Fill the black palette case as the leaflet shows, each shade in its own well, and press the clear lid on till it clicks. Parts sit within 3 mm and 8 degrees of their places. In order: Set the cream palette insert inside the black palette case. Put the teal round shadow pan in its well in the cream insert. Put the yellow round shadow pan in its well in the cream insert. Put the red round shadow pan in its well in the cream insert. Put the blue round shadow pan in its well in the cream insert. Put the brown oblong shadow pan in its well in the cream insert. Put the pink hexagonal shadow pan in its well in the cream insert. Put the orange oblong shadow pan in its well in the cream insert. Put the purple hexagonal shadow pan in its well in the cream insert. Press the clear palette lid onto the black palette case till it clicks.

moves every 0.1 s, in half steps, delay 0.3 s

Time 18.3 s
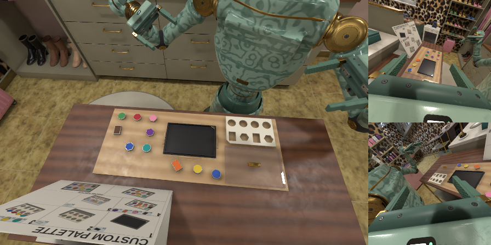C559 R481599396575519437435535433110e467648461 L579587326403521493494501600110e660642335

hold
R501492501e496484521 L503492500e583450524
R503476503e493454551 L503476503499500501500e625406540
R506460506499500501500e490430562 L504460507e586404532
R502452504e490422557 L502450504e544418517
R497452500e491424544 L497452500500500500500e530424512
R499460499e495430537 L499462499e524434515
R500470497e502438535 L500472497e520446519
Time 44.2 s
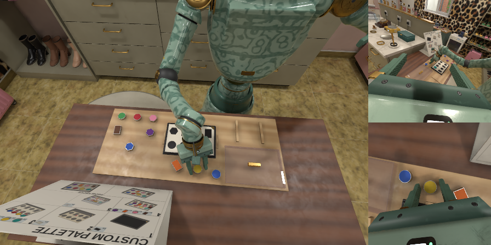C559 R511668297513591460406499466047e479637384 L613573336414521453452502588110e700610397

R500500500500500500467
hold
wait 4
R500478500500504500500
R499456507500510500500
R496454533501520501500e497504509
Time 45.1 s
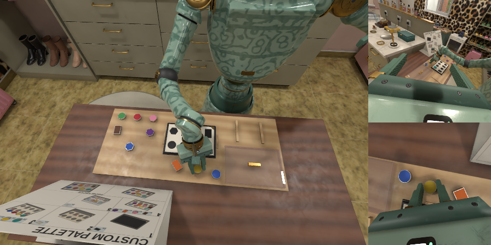C559 R511668297513591460406499466032e479637385 L613573336414521453452502588110e700610397

R496462560500528500500e495516528
R496478579500532500500e488524544
R493494585501530501500e487524551
R495508569503522500500e491520544
R497516547503514500500
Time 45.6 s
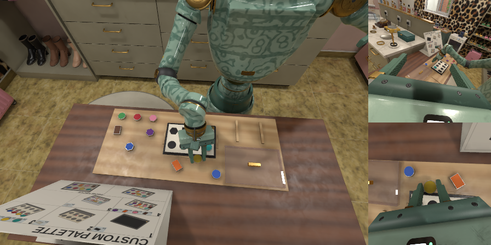C559 R510659306506590457401498483032e478638387 L613573336414521453452502588110e700610397

R498524526
R499528507
R499520501
hold
hold
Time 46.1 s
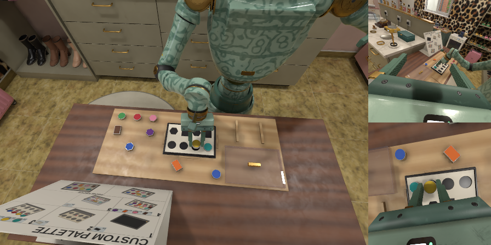C559 R509662319499591458400498498032e476643398 L613573336414521453452502588110e700610397

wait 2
R500504500
R500508500
R500508500
R500508500
R500510500
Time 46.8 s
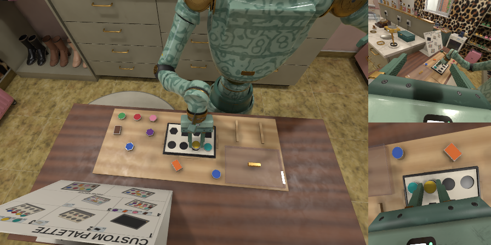C559 R509664319499591458400498498032e475644399 L613573336414521453452502588110e700610397

R499508501
hold
hold
R500502500
hold
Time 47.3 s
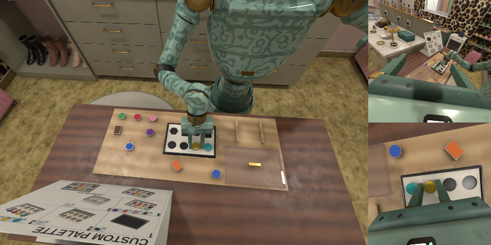C559 R509667319499591458400498498032e475644400 L613573336414521453452502588110e700610397

R500502500500500500510
R500502500500500500505
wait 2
R499496501
R497478500500504500500
R492458503500510500510e507498487
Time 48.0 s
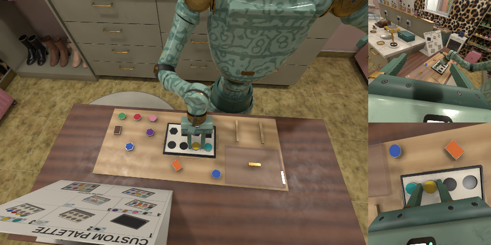C559 R509667319499591458400498498037e475644400 L613573336414521453452502588110e700610397

R464462521500520500500e494500506
R432478540500528500500e471498533
R412490549501532499500e460494548
R409496549503532500500e460490553
R409500549503532500500e460486556
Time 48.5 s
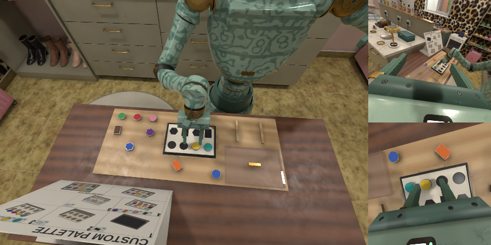C559 R503660322495590458400499509047e475644400 L613573336414521453452502588110e700610397

R409500549503534500500e460484556
R408500550501534501500e463484556
R409500549501532501500e467482557
R411498550501532499500e472482556
R409498552503532500500e477482556
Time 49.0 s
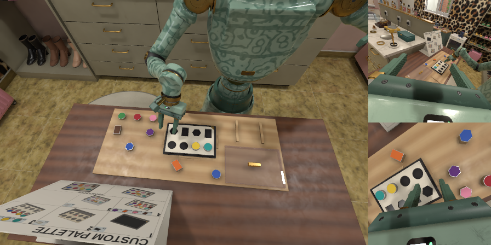C559 R478659336483591463408499540047e464641415 L613573336414521453452502588110e700610397

R408500550501534501500e483482553
R411500547501532501500e488484547
R427500541501522501500e494490538
R447502529501512501500
R471502516
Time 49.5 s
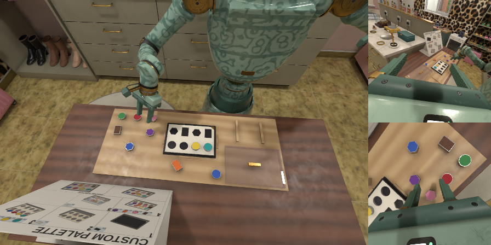C559 R453659350473592470425499566047e457636431 L613573336414521453452502588110e700610397

hold
hold
hold
hold
R500516500
R503530500
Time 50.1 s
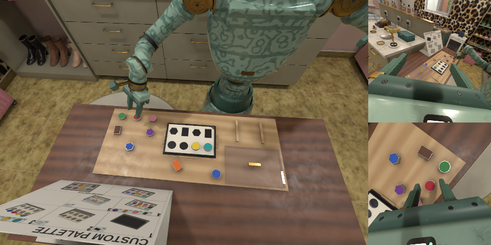C559 R444660355470592473430498572047e456634438 L613573336414521453452502588110e700610397

R503536500
R501532499
R500522500
R500510500
R501504501
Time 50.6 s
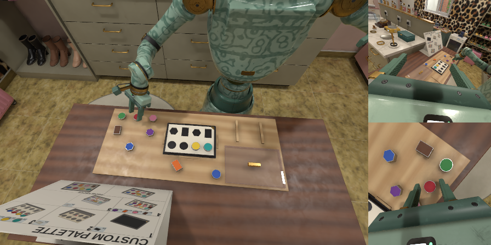C559 R444666355470592473430498572047e458636439 L613573336414521453452502588110e700610397

R500500500500502500500
hold
R500498500500500500460
R501500501500500500460
R499500501500500500461
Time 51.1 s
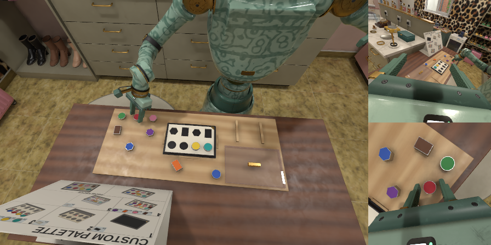C559 R444668355470592474431498572047e459637439 L613573336414521453452502588110e700610397

hold
R500500500
hold
hold
hold
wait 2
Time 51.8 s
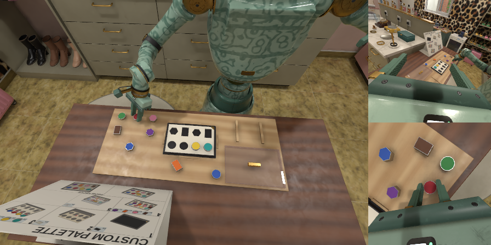C559 R444668355470592473431498572032e459637439 L613573336414521453452502588110e700610397

R500502500
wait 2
R500476500500494500500e494496494
R506454497500488500500e483486489
R533454479501482499500e480486472
R564466459501474499500e485492452
R581482447500470500500e496500444
R588494443500470500500e507510438
R591498443499470499500e517516433
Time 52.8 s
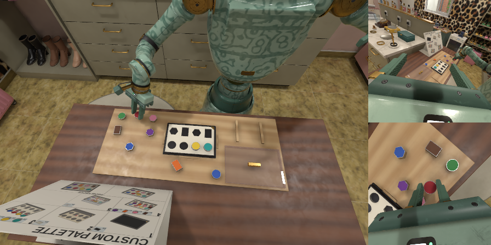C559 R449660352473592471423498564032e457635436 L613573336414521453452502588110e700610397

R591498443500470497500e525518433
R592500441500470497500e535518431
R592500441499470499500e539518433
R589498444499470499500e542516435
R586500447499472499500e544512440
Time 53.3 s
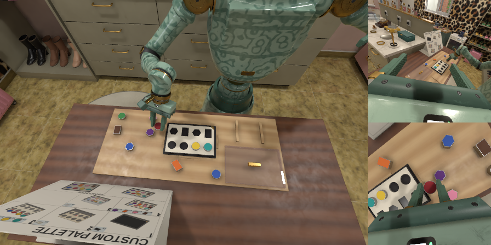C559 R474659335483592465408498539032e459638418 L612573336414521453452502588110e700610397

R568504457499480499500e537508455
R546510472499488499500e528508474
R525522485
R508530494
R501520501
